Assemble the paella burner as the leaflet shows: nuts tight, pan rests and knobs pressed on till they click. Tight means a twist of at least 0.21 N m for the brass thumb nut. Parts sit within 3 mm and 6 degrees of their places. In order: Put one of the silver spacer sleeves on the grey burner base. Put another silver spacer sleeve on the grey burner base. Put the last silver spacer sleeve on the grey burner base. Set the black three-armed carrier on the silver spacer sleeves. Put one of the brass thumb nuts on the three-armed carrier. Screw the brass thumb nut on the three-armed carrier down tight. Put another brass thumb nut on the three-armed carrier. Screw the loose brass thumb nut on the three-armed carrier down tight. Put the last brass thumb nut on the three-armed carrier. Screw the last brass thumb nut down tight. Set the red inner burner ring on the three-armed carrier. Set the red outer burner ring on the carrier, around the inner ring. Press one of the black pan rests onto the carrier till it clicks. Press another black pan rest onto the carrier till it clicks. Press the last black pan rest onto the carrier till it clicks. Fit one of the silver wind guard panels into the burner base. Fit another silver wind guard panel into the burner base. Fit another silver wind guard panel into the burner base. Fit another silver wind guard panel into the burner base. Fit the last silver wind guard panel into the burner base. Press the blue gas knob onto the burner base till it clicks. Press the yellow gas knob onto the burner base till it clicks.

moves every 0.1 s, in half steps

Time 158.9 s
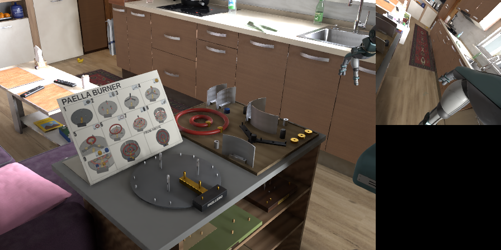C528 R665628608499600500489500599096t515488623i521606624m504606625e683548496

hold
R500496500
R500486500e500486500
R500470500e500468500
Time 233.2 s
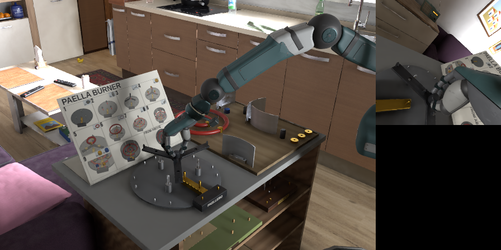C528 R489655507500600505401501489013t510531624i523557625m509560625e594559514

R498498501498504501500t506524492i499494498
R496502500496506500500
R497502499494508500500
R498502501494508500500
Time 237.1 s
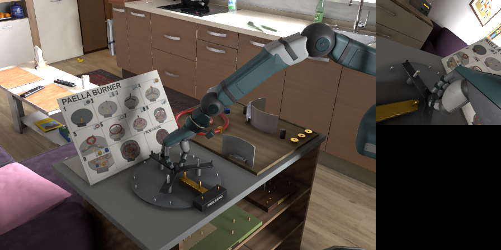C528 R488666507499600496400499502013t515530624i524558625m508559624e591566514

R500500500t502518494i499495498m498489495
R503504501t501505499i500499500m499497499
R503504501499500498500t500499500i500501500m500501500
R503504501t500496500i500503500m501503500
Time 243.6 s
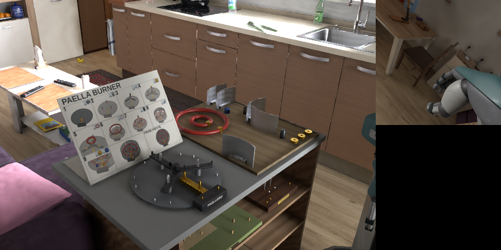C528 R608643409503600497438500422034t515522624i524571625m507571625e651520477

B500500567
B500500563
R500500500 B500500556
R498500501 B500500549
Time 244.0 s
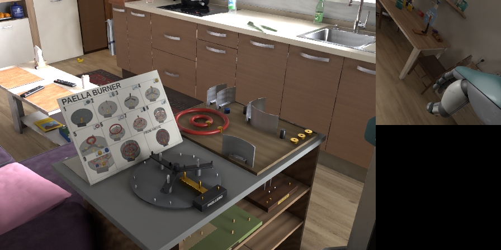C528 R626643398504600498451500413034t515522624i524571625m507571625e657520472

B500500543
B500500536
B500500529
B500500521
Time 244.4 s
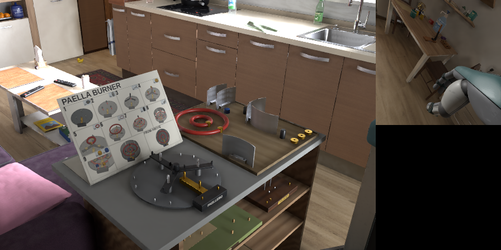C528 R640643392504600498463500407034t515522624i524571625m507571625e661520470

R498500501 B500500513
hold
hold
hold
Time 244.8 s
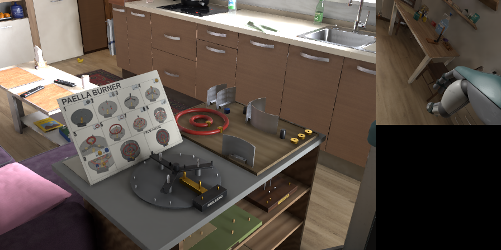C528 R642643391504600499465500406034t515522624i524571625m507571625e662520470

B503500500
B513500498
B527500495
B542500492
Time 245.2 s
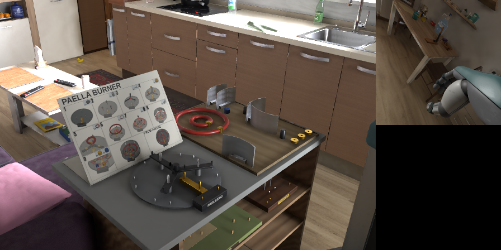C528 R640643389504600498465500406034t515522624i524571625m507571625e658520466

B552500491
B559499489
B562499488
B563499489
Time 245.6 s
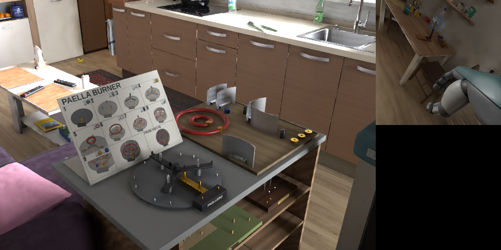C528 R617643373504600498462500408034t515522624i524571625m507571625e640520451

B559500491
B550500492
B539500493
B526500494
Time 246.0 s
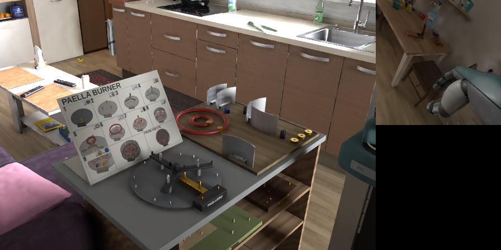C528 R599644359504600499460500409034t515522624i524571625m507571625e623520437

B511500496
B502500492
B499500480
R498500501 B500500463
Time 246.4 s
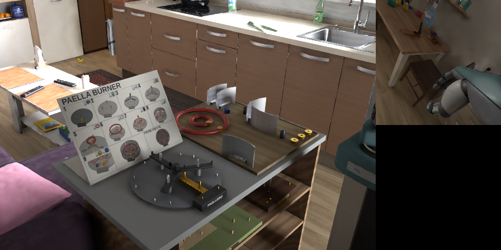C528 R594643359504600498457500410034t515522624i524571625m507571625e620520435

R494502499 B500500448
B500500438
R500498503 B499500431
R499500501500500500500 B500500426
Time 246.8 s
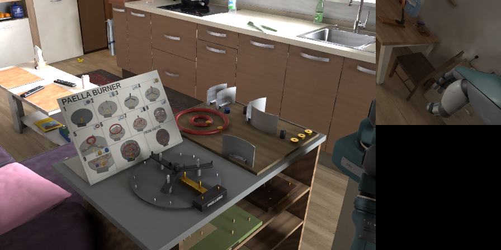C528 R575643369503600498442500418034t515522624i524571625m507571625e614520440

B500500424
B500500427
B500500434
B500500443
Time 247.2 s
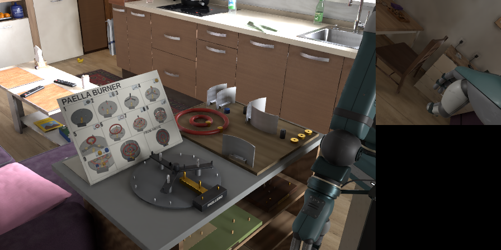C528 R557643384503600497428500431034t515522624i524571625m507571625e608520446

B500500456
B500500470
R503498499 B500500486
hold
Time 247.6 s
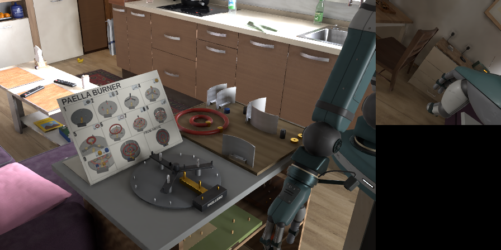C528 R547643395502600497420500440034t515522624i524571625m507571625e606520450

hold
R500500500
hold
hold
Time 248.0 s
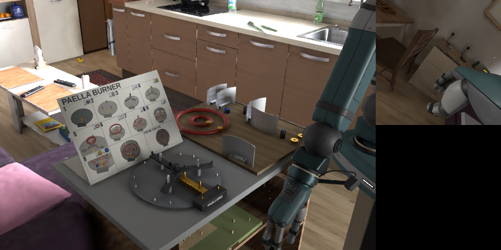C528 R547643394503600497420500440034t515522624i524571625m507571625e606520450

E495500
E477502
E447505
E412508
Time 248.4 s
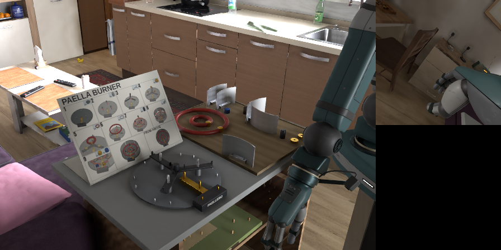C528 R547643394503600497420500440034t515522624i524571625m507571625e606520450

E382510
E362511
E355512
E362512
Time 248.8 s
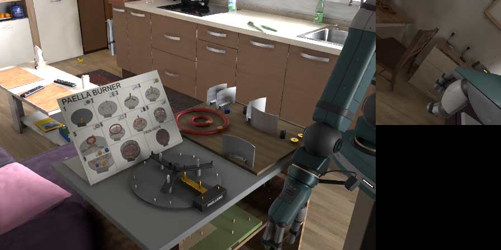C528 R547643394503600497420500440034t515522624i524571625m507571625e606520450

E382510
E413507
hold
hold
